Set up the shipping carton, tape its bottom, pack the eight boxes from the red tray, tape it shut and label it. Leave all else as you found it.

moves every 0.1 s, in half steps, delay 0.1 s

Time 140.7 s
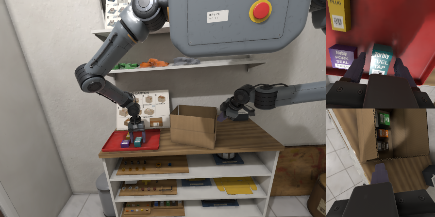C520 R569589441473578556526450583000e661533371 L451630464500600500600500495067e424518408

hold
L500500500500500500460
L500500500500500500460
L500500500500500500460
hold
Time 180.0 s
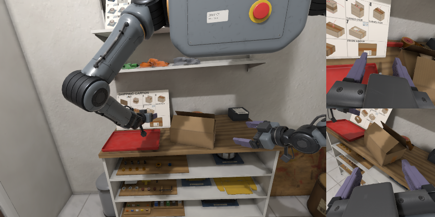C520 R576583396453532582573462557094e667512335 L474590476532526591595495468060e446520355

B518483523
B527475534
B535469543
B542464551
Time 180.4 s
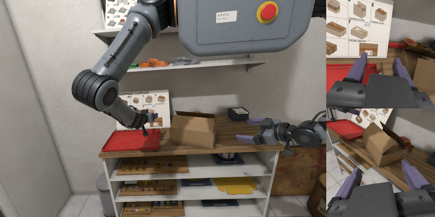C520 R583583403448532579569462561094e678512349 L476590476526526593596495474060e455520354

B546461556
B547459558
B547460557
B544462555
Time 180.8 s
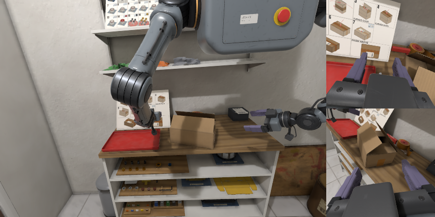C520 R601583428434532568556462573094e706512398 L482590480508526596600495493060e487520357

B540466549
B533471541
B525478532
B516486521
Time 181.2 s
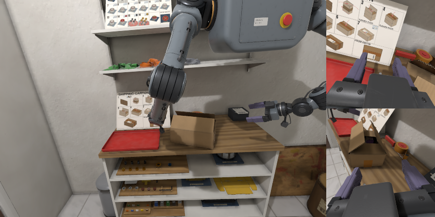C520 R609583448426532559546462580094e716512425 L485590484496526597600495506060e503520361

B506494509
hold
hold
hold
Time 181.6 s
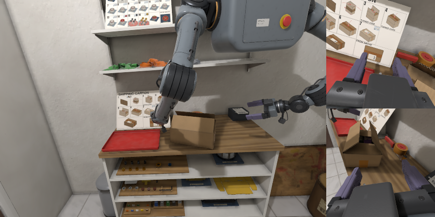C520 R611583453423532555543462582094e719512435 L485590484492526596599495510060e509520362

hold
hold
hold
R453502516492494492500 L509508526485494481500
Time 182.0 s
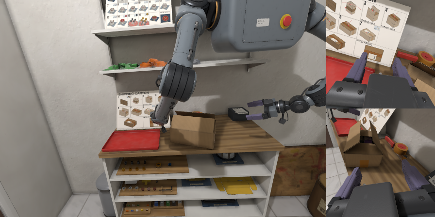C520 R611583452423532556543462582094e719512435 L485590484492526596599495510060e508520362

R403502531483488483500 L520516549470490461500
R384498542481484481500 L521516561464488456500
R388500535481484481500 L523518555462488454500
R391500533481484479500 L527518555464488454500
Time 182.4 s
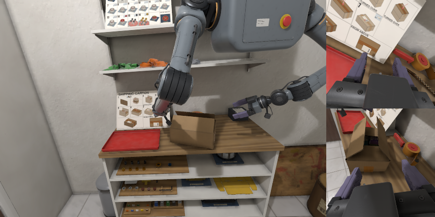C520 R592584459423547544532467589094e714519437 L489593494495548588594471521060e507523366

R389498533479484481500 L527516555464488454500
R390498535479484481500 L529516559462488452500
R390500535479484479500e402570553 L531516561460488452500
R390500535481484479500e391564561 L533516560460486452500
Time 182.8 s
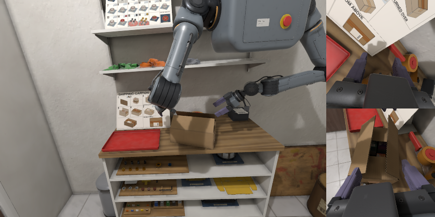C520 R567584466427563527517478596094e698534442 L496597507509570571576449541060e499531380

R392498535481484481500e378556552 L539518562460482452500
R391498533479484481500e361548531 L545520558462480458500
R396502535479484481500e342538506 L551520556464478466500
R409512530481486483500e345522491 L553520552467476474500
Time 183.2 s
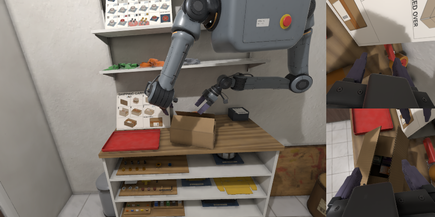C520 R543583475435576509503491600094e672547453 L505601520526582551550444566060e494540406

R429528521485488485500e372506494 L556522549471476481500
R458558510492494490500 L560524543474474491500
R486582503496498496500 L564526539476472499500
R502584500 L574530539476470507500
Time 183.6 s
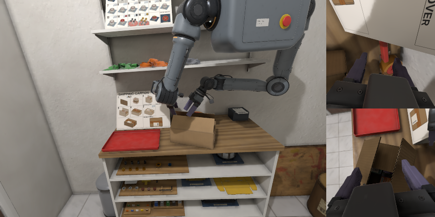C520 R530593479443582498496500600094e646549454 L517606530526589537529456585060e501544426

R504570500 L580532540475466515500
R506558500 L586536542473462519500
R508548502 L586534538475462519500
R508534502 L555520523485476515500
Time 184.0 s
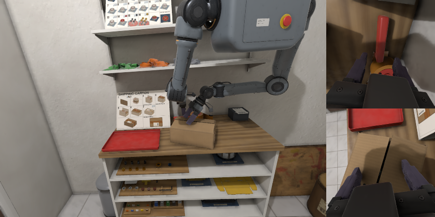C520 R530606479442581497495500600093e647549457 L538614540506598521506478597060e516545444

hold
L498502498
hold
L502504500498500500500
